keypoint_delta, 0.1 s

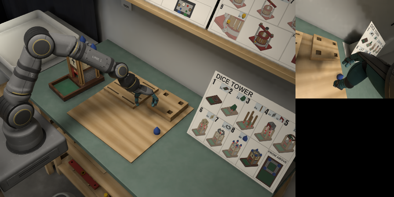R -14 991 1041, -1 100 -1, 100 1 3, 51, tips 12 7 105, 20 71 105, 6 71 105. Base. Camera 1119, 0 68 73, 100 0 0

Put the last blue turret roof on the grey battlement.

R540533455497501502506500503t500500500i500500500m500500500 B500500500
